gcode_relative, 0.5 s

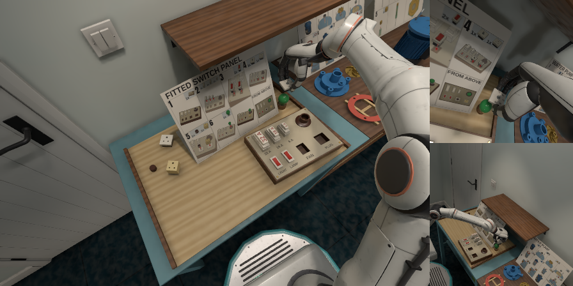R 693 -355 134, 3 4 -100, 99 -13 3, 40, tips 21 35 177, 34 96 178, 9 96 178, -14 60 80, -31 59 72. Base. Camera 262 146 701, 49 -17 -85, -46 -89 -9

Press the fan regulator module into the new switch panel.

G91 G1 X-95.3 Y16.5 Z3.6 A2.0 B1.7 C22.8 S25.0
